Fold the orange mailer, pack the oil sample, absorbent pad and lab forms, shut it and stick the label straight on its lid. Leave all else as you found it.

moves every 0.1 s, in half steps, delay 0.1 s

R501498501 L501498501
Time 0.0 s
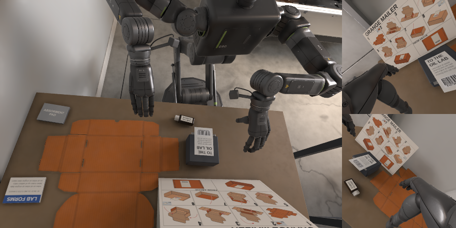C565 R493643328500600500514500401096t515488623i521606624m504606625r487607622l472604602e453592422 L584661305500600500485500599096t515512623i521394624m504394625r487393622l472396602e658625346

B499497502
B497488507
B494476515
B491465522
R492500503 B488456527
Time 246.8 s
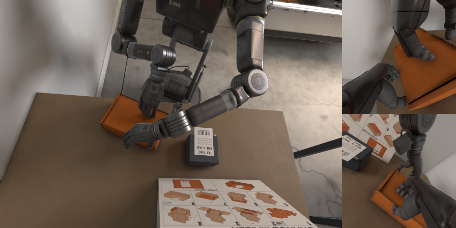C565 R499670334495599488472487405035t515524624i521575625m504574625r487570621l473572609e459666411 L486672295487594470595503469048t515484624i521422625m504420625r488423622l473422610e579628340

R426454557501482499500i500501500e385464524 L508412497502488510500t501481496i500512498m500509499r500505500l500504500
R425474551501484499500e395474536 L516438504500486511500t499505502i501501501m500503501r500505500l500503500
R459488530 Lt499509503i501499502m500503501r500505500l500505500
L504498504500496503500i500498502m500503501
Lt500502500i500499500m500500501
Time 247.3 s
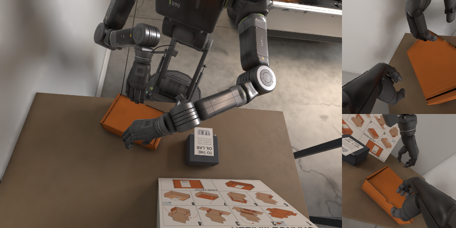C565 R486662343497599488481487403042t515518625i521575625m504575626r487576621l473578609e442661416 L488658294484594469597509477028t515472623i521431625m504428625r488429622l473427609e584624339

Lt501490498i500505499m500502499
Lt500501500i500501500m500501500
R499498504 Lt500495499i500504499m500503499
R481494515500496500500 L507496507500494506500t499505502i500498501m500501501
R453488533501488499500 L519494509500486511500m500501500
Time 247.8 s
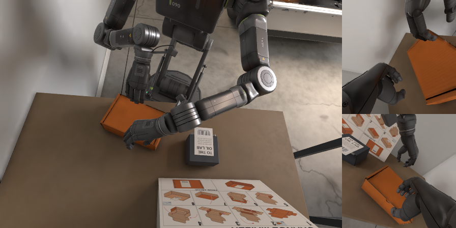C565 R486662343497599488482488402042t515518625i521575625m504575626r487576621l473578609e441661416 L488659294483594469597510477024t515471623i521434625m504431625r488431622l473429609e585625340

R425482548501482499500 L529492513502478518500t500504501
R410482559501480499500 L533494517504472523500
R402482562500478500500 L535494519504470525500
R402482562500478500500 L536496517504468525500
R407482559501480499500 L536496517504468525500
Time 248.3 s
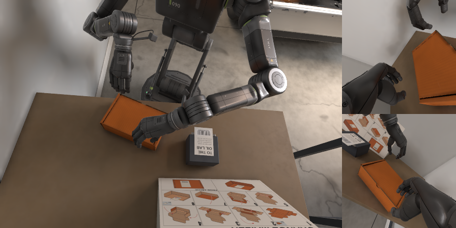C565 R467659355499599488497488401042t515518625i521575625m504575626r487576621l473578609e423658436 L495657297474591467596527498028t515475624i521432626m504432625r488431622l473429609e602630343

R414482554503482500500 L537498518504470525500
R439488539503486500500 L537498518501470525500
R467492521500492500500 L539498517501468525500
R489498509 L537498518498468526500
L537496518497468524500
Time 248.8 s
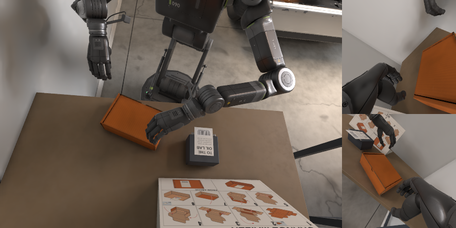C565 R451656365501599489509489401042t515518625i521575625m504575626r487576621l473578609e415653450 L503657301466585461587545521028t515475624i521432626m504432625r488431622l473429609e613637350

L537498518494468524500
L537496518491468524500
L536498520488468522500
L535496519485468522500
L535498519485468522500
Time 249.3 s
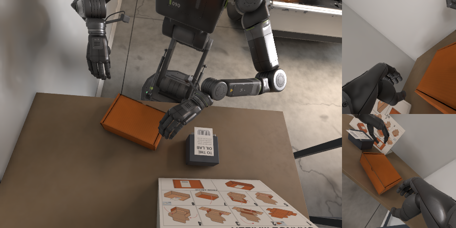C565 R451656365501599489509489401042t515518625i521575625m504575626r487576621l473578609e414653451 L512656305462574444565564540028t515475624i521432626m504432625r488431622l473429609e619658367

L533498517485468522500e486574580
L533500517485468519500e478572583
R500498500 L533498517484468520500
L535500519484468520500
L533498517484468520500
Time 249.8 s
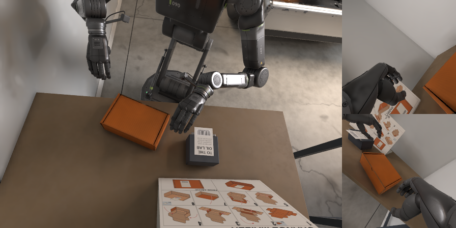C565 R451656365501599489509489401042t515518625i521575625m504575626r487576621l473578609e414653451 L521655309467559426540580545028t515475624i521432626m504432625r488431622l473429609e613676389

L532498516486470517500
L529498513488474516500
L519498509492482512500
hold
L503500500
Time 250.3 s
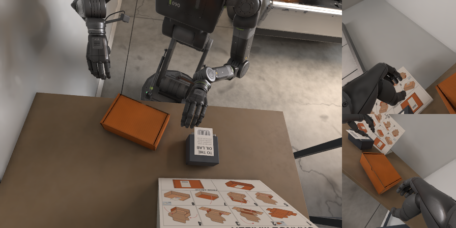C565 R451656365501599489509489401042t515518625i521575625m504575626r487576621l473578609e414653451 L528655312476547415519588544028t515475624i521432626m504432625r488431622l473429609e602684407

hold
hold
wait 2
R503498500 L501500499
R504498498 L500500497
hold
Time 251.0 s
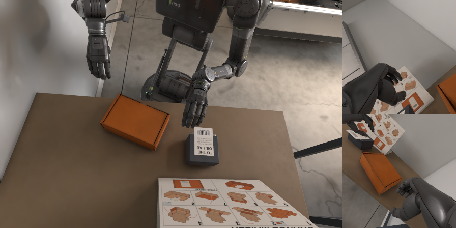C565 R451656365501599489509489401042t515518625i521575625m504575626r487576621l473578609e414653451 L528655312476547415519588544028t515475624i521432626m504432625r488431622l473429609e602684407

hold
hold
B499499502
B495494514
B490487531
B484480548
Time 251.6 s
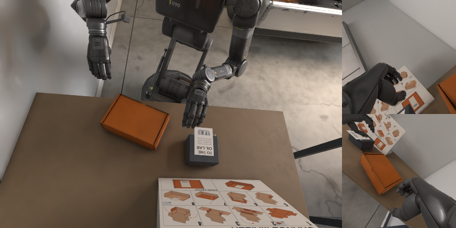C565 R453656364501599490511489401042t515518625i521575625m504575626r487576621l473578609e413653448 L531656312479548415518588544028t515475624i521432626m504432625r488431622l473429609e602684413

B481476556
B481475558
B483478550
B489486534
B495494515
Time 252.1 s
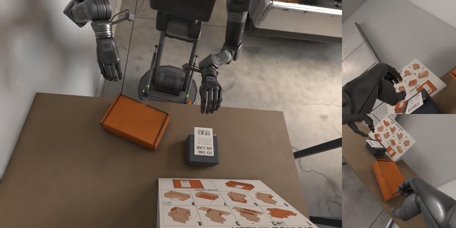C565 R461656364504599489530489405042t515518625i521575625m504575626r487576621l473578609e407653438 L547655328495547412510588546028t515475624i521432626m504432625r488431622l473429609e600684438

L507504493
hold
hold
hold
hold
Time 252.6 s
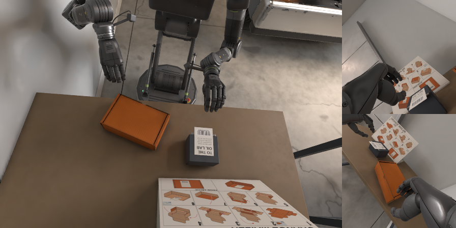C565 R463656363503599490531489406042t515518625i521575625m504575626r487576621l473578609e407653438 L550655328496547412509588547028t515475624i521432626m504432625r488431622l473429609e600684438

hold
hold
hold
L504500498
L506498497
L506498497
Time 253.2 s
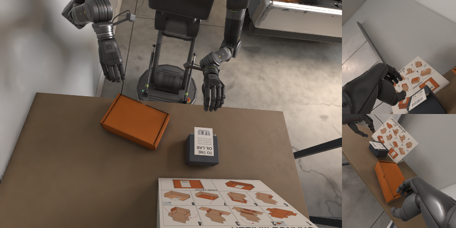C565 R463656363504599490531489406042t515518625i521575625m504575626r487576621l473578609e407653438 L549655328496547412509588547028t515475624i521432626m504432625r488431622l473429609e600684438

L504498498
hold
hold
hold
L501530493499498501500
L499560486
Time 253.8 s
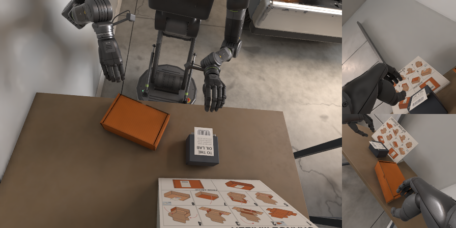C565 R463656363504599490531489406042t515518625i521575625m504575626r487576621l473578609e407653438 L550655328496547412509588547028t515475624i521432626m504432625r488431622l473429609e599685439

L498582482e463510534
L499578480e482504516
L499564477e493502499
L499542475e499500483
L499520469
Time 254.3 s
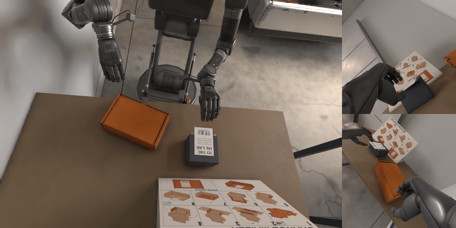C565 R463656363504599490531489406042t515518625i521575625m504575626r487576621l473578609e407653438 L550673323497547412508588546028t515475624i521432626m504432625r488431622l473429609e594686442

L500510465
L500504462e503496462
L500502465e507494460
L502500474
hold
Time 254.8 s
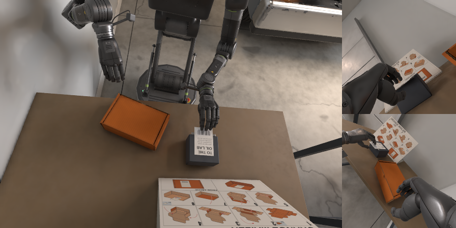C565 R463656363504599490531489406042t515518625i521575625m504575626r487576621l473578609e407653438 L549675315497547412508588546028t515475624i521432626m504432625r488431622l473429609e594685435

hold
hold
hold
Lt500497500i500504500m500502500r500503500l500503500
Lt500495500i500506500m500504500r500505500l500505500
Li500506499m500504500r500505500l500505500
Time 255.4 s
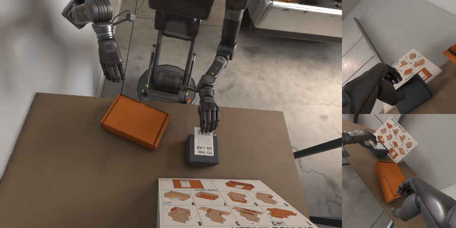C565 R463656363504599490531489406042t515518625i521575625m504575626r487576621l473578609e407653438 L549675314497547412508588546026t515474624i521433626m504433625r488432622l473431609e594685434

Lt500496500i500507499m500504500r500505500l500505500
Lt500496500i500506500m500504500r500505500l500505500
Lt500496500i500504500m500504500r500505500l500505500
Lt500496500i500504500m500505500r500505500l500505500
Lt500496500i500505500m500505500r500505500l500505500
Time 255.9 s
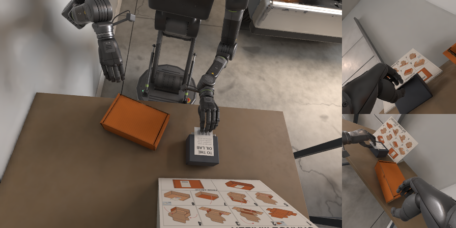C565 R463656363504599490531489406042t515518625i521575625m504575626r487576621l473578609e407653438 L549675314497547412508588546012t515467624i521442625m504439625r488440622l473439609e594685434

Lt500496500m500505500r500505500l500505500
Lt499496500i499500500m500505500r500505500l500505500
Lt499496500i500499499m500505500r500505500l500505500
Lt500495500m500505500
Lt500495500m500500499
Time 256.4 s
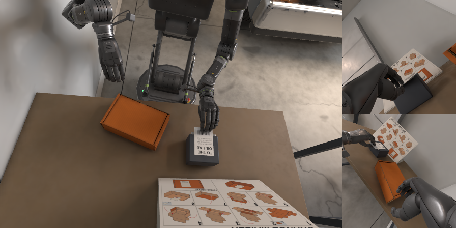C565 R463656363504599490531489406042t515518625i521575625m504575626r487576621l473578609e407653438 L549675314497547412508588546003t515462625i521444625m504446626r488448622l473446609e594685434

Lt501496499i500502500m500501499r500502500l500502500
Lt501491496i499505499m500503498r500502499
Lt502487495i499508498m500506498r500503498
Lt501486495r501504498
L500502500500500500500r501503499
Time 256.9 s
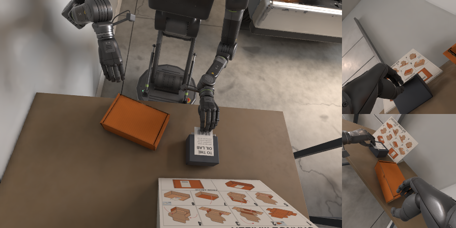C565 R463656363504599490531489406042t515518625i521575625m504575626r487576621l473578609e407653438 L549675314497546411508588546000t515460624i521445625m504446625r487449622l473449609e594685434

hold
Lt501489496
hold
hold
L501492499
L501482499
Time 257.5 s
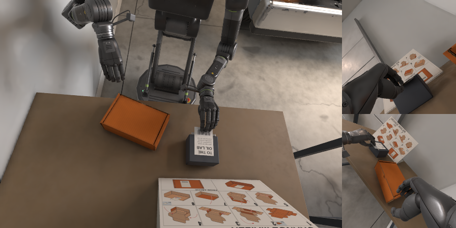C565 R463656363504599490531489406042t515518625i521575625m504575626r487576621l473578609e407653438 L549675314497546411509589546000t515459624i521445625m503446625r488449622l473449609e594685434

L500470497
L501462496t501488496i500507498m501505498l500501500
L500454494
L501450496
L501438499
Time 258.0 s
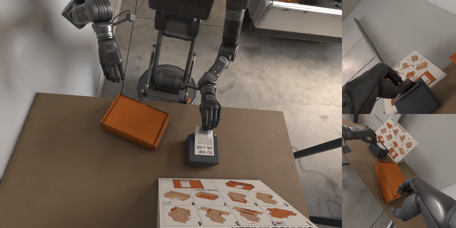C565 R463656363504599490531489406042t515518625i521575625m504575626r487576621l473578609e407653438 L549668313497547412508588546000t515457624i521446625m504447625r488452621l473449609e596684431

L502428504
L502424507e532480459
L502430507
L502454504
L500480503
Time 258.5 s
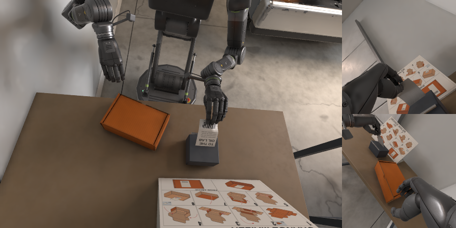C565 R463656363504599490531489406042t515518625i521575625m504575626r487576621l473578609e407653438 L549651314497547412508588546000t515457624i521446626m504447625r488452621l473450609e603680422

hold
Lt500490496i499508496
hold
R495498487499494501500t500507500i500495500m500494500r500495500l500496500 L485498505497504500500
R485498464500484503500t500513500i500489500m500488500r500489500l500490500 L454502514494508500500
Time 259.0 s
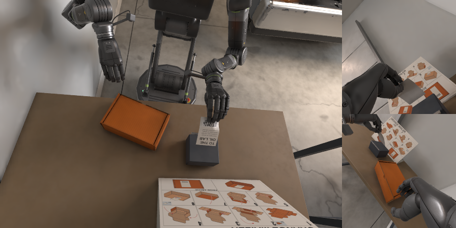C565 R463656363503599490531489406042t515518625i521575625m504575626r487576621l473578609e407653438 L549649314497546412508588546000t515458624i521446625m504447626r488452621l473449609e603680421

R472498442502472507500t500514500i500488500m500487500r500488500l500489500 L423504524492512500500
R466498428500466508500t500512500i500488500m500487500r500488500l500489500 L405506529489514500500e441520516
R463498422500462508500t500504498i500498499m500498499r500494500l500493500 L398506531487514502500e440516515
R465496421499462507500t501517494i499491497m500495498r500494500l500493500 L396508532487516502500e455508502
R465496423497464509500t500502500i500496500m500498500l500496500 L396506532487516502500e471500484
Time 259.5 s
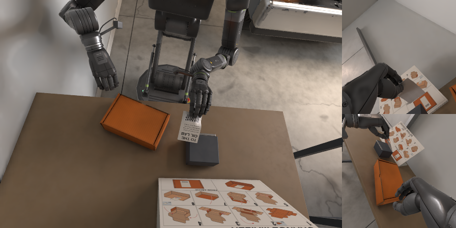C565 R455656347500600491555492417012t515534624i521562625m504560625r487561622l473563609e409647428 L528650320487539409512592537000t515458624i521446625m504447626r488452621l473450609e590684424

R466496422497464509500t501508498i500495499m500496499 L396506532487516502500e485492464
R465496423497462509500t502516493i500491497m501494498 L398506533489516503500e484488458
R465496423496462510500t500496501i500502501m501500500 L399506532489516503500e481484453
R466496428496464510500t500504499i500497500m500498500 L399506532489516503500e466488463
R469496433497468509500t499491504i500503502m500503502 L399506532487516505500e452492475
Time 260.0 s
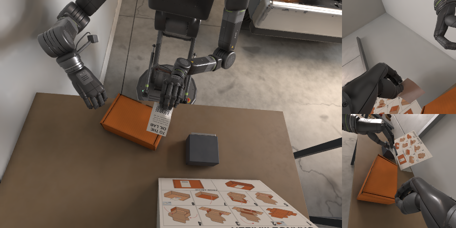C565 R446656328497599489579496438000t516544622i521557624m505555624r487557622l473560609e415639412 L502652328474529408515595526000t515458624i521446625m504447626r488452621l473450609e584681414

R477496451497476506500t500498501i500501500m500501500 L405506532490516505500e447494484
R489496474497486503500t499493502i500502501m500502501 L413502529490514505500
R497498492 L437502521493510502500
L469500512496506502500
hold
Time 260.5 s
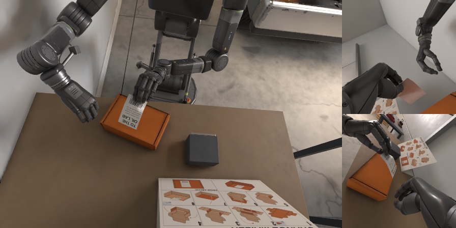C565 R442655319496599487587497451006t515537624i521558626m504558625r487557622l473560609e419634406 L480653334464521409515598517000t515458624i521446625m504447626r488452621l473450609e574680411

hold
hold
Lt500491497
hold
hold
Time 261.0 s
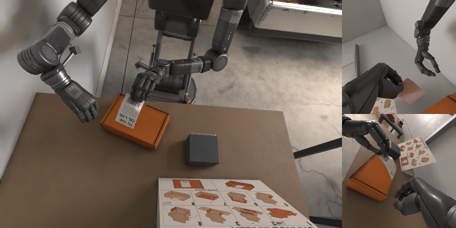C565 R442655319495599487587498450006t515536624i521558626m504558625r487557622l473560609e419634406 L480653334463521409514598516000t515458624i521446625m504447626r488452621l473450609e574680411

R503496503 L504496501
hold
hold
hold
R531508496 L497520500500496500500
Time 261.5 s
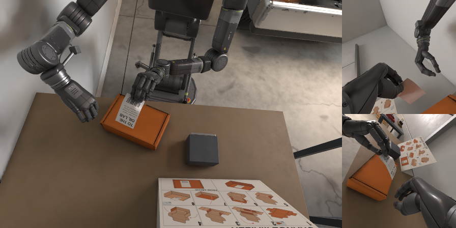C565 R442655319495599487587498450006t515536624i521558626m504558625r487557622l473560609e419634406 L480653334463521409514598516000t515458624i521447625m504447625r488452621l473450609e574680411

R558516491500500503500 L493540499500492500500
R566520488 L492546500
R548512490 L497532500
R525504496 L501518501500498500500
hold
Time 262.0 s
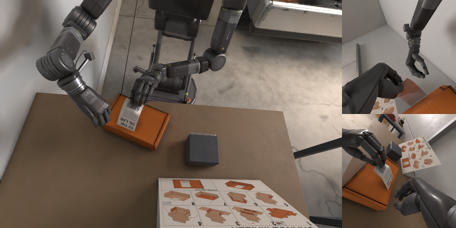C565 R453659316494599487587499450006t515536624i521558626m504558625r487557622l473560609e424636404 L479661333467521408514598517000t515458624i521447625m504447625r488452621l473450609e572680412

hold
hold
hold
L504504504504500501500t500496499i500504499m500503499
L505510507508500500500t500501500i500501500m500501500
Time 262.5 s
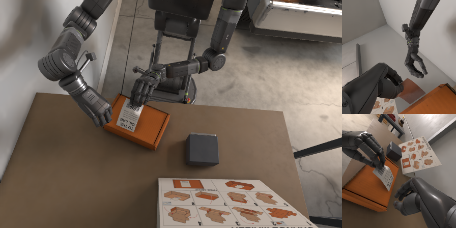C565 R453659317494599487587499450006t515536624i521558626m504558625r487557622l473560609e424636404 L479661333467521408514598517000t515458624i521447625m504447625r488452621l473450609e572680412

L505514510511502497500i500499500m500499500r500499500l500499500
R504498501 L503512508513502495500t500502500i500498500m500498500r500498500l500498500
R514500499 L503510506514500494500t500502500i500497500m500497500r500497500l500497500
R530504495 L503508503517500494500t500503500i500497500m500496500r500496500l500496500
R560512488 L503508503518500492500t500509500i500493500m500492500r500489500l500489500
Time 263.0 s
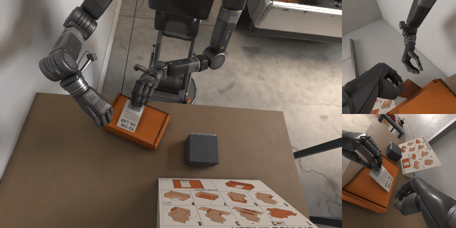C565 R455660316494599487587499450006t515536624i521558626m504558625r487557622l473560609e425637403 L479666335468533411518594529002t515461624i521444625m504444626r488449621l473447609e572682416

R587520483499500499500 L503508503520500494500t500510500i500495500r500489501l500491500
R587532485 L503508503518500492500t500509500
R565542492 L503506503514500494500t500506500r499496501l500496500
R537546499 L501502501508500497500t500504500i500499501
R516542501 Lt500502500i500499500
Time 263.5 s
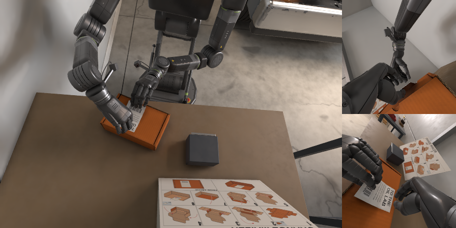C565 R472668313495599487587498450006t515536624i521558626m504558625r487557622l473560609e433641400 L480669335470546417523588541019t515472624i521438625m504438626r488438622l473436609e570683419

R503524503 Ll499499500
Lt500499500
R501500501 Lt500498500
R501500501 Lt500497500
Lt500497500
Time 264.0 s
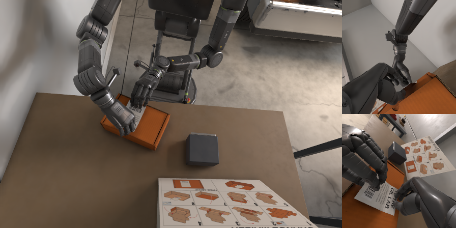C565 R472672313495599487587498450006t515536624i521557625m504558625r487557622l473560609e433643401 L480668335470547417522588541019t515472624i521438625m504438626r487438622l472435609e570683419

Lt500497500
hold
hold
hold
hold
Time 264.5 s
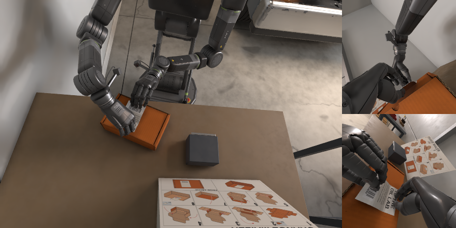C565 R472672313495599487587497450006t515536624i521557625m504558625r487557622l473560609e434643401 L480668335470547417522588541016t515468624i521438625m504438626r487438622l472435609e570683419

Lt500500501
R501502501
R501506501
hold
R500508503i500501500
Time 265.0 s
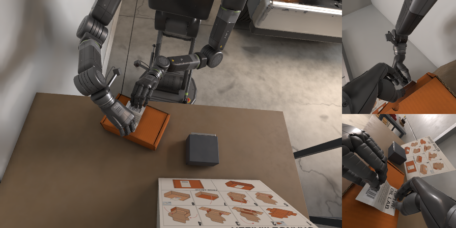C565 R472672313495599486587497450006t515536624i521557625m504558625r487557622l473560609e434643401 L480668335470547417522588541016t515469625i521438625m504438626r487438622l472435609e570683419

R500510503 Lt499500500
Lt499500499
Rt501500501
hold
Ri500501501
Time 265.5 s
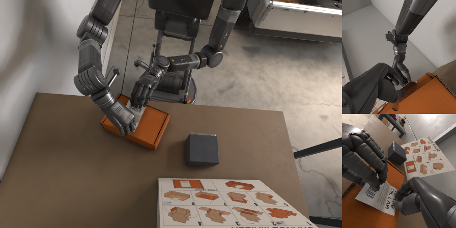C565 R472672313495599486587497450005t514537624i521557625m504558625r487557622l473560609e434643401 L480668335470547417522588541016t515468624i521438625m504438626r487438622l472435609e570683419

hold
Rt501498500
Ri501501500
R500512500 L504498504
Rt502499500i501502500 L508494512
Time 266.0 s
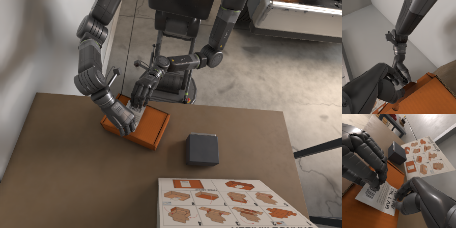C565 R472672313495599486587497450006t515537624i521557625m504558625r487557622l473560609e434643401 L480668335470547417522588541016t515468624i521438625m504438626r487438622l472435609e570683419

L511492524
L514492535
R500510503t498498501 L516494542t500499500
Rt495500500i499500500r500497500l500496500 L519494547
Rt495504499i499498499m500498499r500495500l500495500 L530488547500504500500
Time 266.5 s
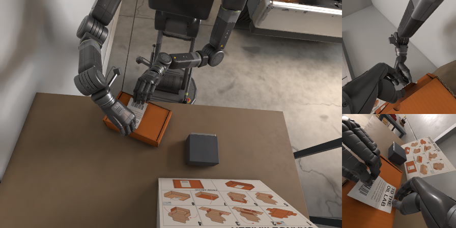C565 R472672313495599487587497450005t521538624i522558625m504558625r487557622l473560609e434643401 L482668341470547417522588541017t515470625i521438625m504438626r487438622l472435609e572684423

Rt494498501i499500500m500499500r500501500l500501500 L555476532500510500500
Rt496497501m499500500 L577466511500516500500
R497510500501500501500t497495501i500500501m500501500l500503500 L593460499500520500500e621480473
Rt497495501 L595458495500522500500
R496512499t497495501 L585460494500522500500
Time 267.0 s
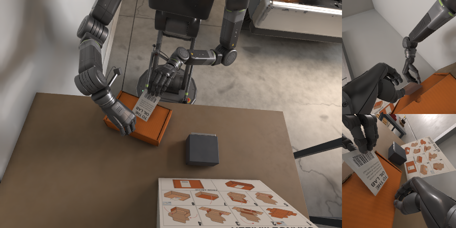C565 R473672313496599487587497450004t515538624i521557625m504557625r487558622l473560610e434643401 L498661347461546421527588538016t515469625i521438625m504438626r487438622l472435609e590684425

Rt498496501 L561470496500516500500
L532482497500508500500t501499499
Rt499496501
Ri500502501
hold
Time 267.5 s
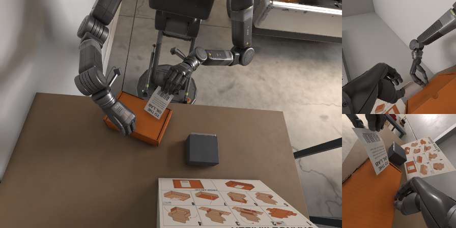C565 R473672313496599487587497450005t514537624i521556625m504557625r487558622l473560610e434643401 L509656346453546425530588536015t515468624i521438625m504438626r487438622l472435609e609677420

Ri501503501 Lt500501500
Lt500501501
L499502499
L497504497
Rt499496501i500504501
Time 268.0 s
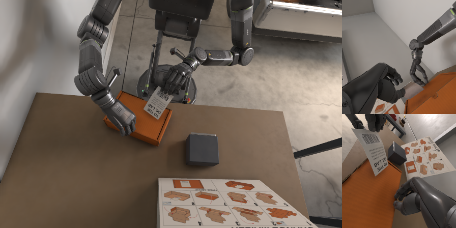C565 R473672313496599486587497450006t515536624i521556625m504557625r487558622l473560610e434643401 L509656346453547425530588536016t515469624i521438625m504438626r487438622l472435609e608677420

L496500499t499500500
hold
hold
Ri500504501
Rt500496501
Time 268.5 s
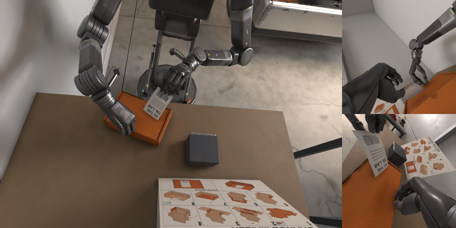C565 R473672313496599487587497450005t514537624i521557625m504557625r487558622l473560610e434643401 L508656346453547425530588536016t515469625i521438625m504438626r487438622l472435609e608678420

hold
hold
hold
R493492502 Lt501500500
R487474505i499504501 L499498499
